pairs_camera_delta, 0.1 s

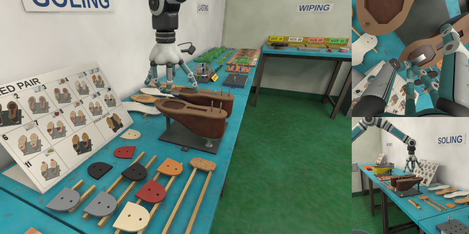R -29 -96 646, 1 88 48, -39 44 -81, 5, tips 0 -10 146, 94 -30 143, 6 9 146, -7 8 146, -97 -31 142. Base. Camera 1209, -1 -88 -48

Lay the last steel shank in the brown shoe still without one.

position x=+47 y=+23 z=-21 rotation rx=-0.2 ry=+0.2 rz=-0.3 grip=-5 thumb thumb_x=+0 thumb_y=+3 thumb_z=-2 index index_x=+0 index_y=+0 index_z=+0 middle middle_x=-3 middle_y=-3 middle_z=-2 ring ring_x=+3 ring_y=-3 ring_z=-2 little little_x=-5 little_y=-1 little_z=-4 | base forward=+0 left=+0 turn_left=+0.0
